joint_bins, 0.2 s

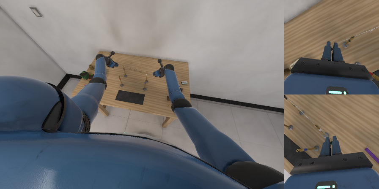R joints -18 44 46 22 -58 142, 733 78 955, 40 47 -79, 77 -64 0, 10. L joints 29 48 37 30 -59 104, 745 480 954, 61 -15 -78, -51 -83 -24, 10. Torso joints 743. Camera 94 19 1652, 48 14 -87, 28 -96 0

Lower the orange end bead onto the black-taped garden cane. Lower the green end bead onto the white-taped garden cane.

128 128 128 128 128 128 0 128 128 128 128 128 128 0 128
